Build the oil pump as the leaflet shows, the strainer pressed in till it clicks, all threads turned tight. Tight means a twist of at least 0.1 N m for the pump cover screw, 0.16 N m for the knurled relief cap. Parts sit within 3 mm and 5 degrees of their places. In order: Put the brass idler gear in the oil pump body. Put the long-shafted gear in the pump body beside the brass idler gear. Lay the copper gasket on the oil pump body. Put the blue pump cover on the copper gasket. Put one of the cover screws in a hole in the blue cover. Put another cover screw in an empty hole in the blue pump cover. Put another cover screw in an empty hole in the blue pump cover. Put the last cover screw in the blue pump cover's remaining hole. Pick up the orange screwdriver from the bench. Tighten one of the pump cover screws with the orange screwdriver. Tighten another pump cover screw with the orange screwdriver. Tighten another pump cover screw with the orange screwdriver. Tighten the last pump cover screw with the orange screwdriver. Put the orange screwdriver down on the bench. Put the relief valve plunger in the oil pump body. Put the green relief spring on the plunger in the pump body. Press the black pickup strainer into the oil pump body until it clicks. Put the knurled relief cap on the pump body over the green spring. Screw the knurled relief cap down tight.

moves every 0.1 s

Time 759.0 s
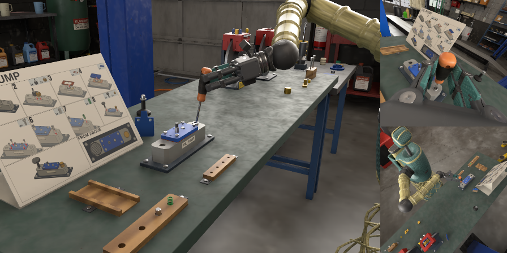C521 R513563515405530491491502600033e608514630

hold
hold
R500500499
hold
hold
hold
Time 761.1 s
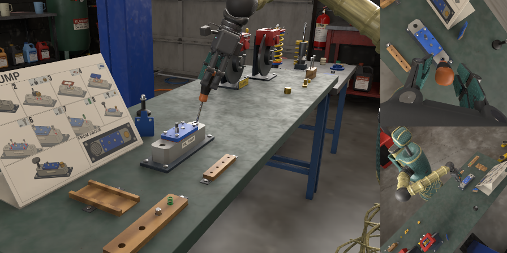C521 R513563515462592496491500600058e604489612

R500500499501499489500
R500500500501500494500
R500500500
hold
hold
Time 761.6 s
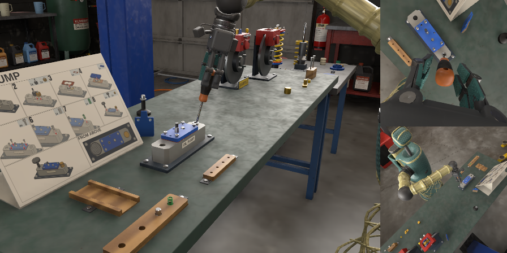C521 R513563515475597498491500600058e601490610

R500500500
R500500501
R500499501499500501500
R500499500499499501465
R501500500
hold
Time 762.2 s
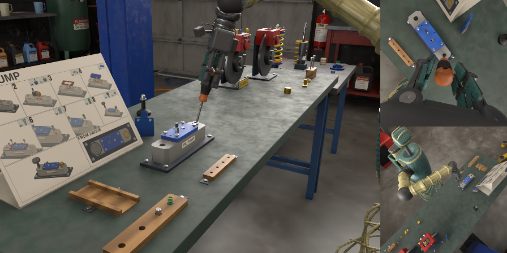C521 R514563515474597497490501599035e602490611

hold
hold
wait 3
R501495500
R503489500
R504486500
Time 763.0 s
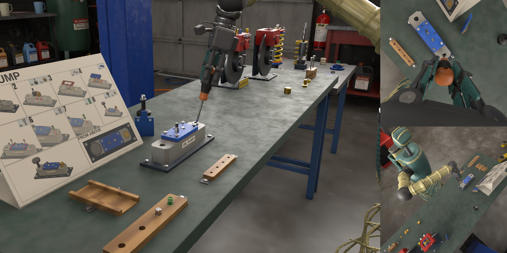C521 R514561515474597496490501599031e603489611

R504486500
R503486500
R503486500
R503486500
R502486499
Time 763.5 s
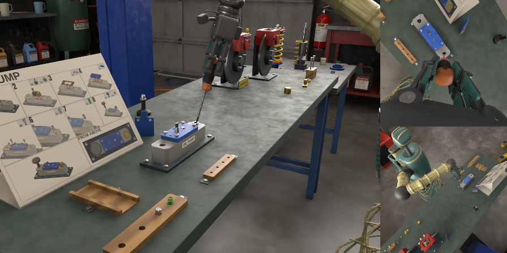C521 R516554516474597497490501599031e606486611

R496483497501499499500
R489481495501497499500
R483484493501493497500
R480489493502488496500
R481495493503485495500
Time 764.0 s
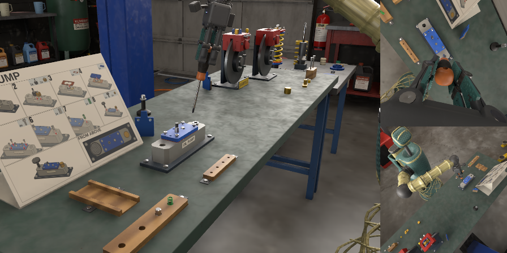C521 R510545513479598496480499598031e601486606

R483500493503484495500
R485502494503484495500
R486502494503484495500
R486503494503484495500
R485503494503484495500
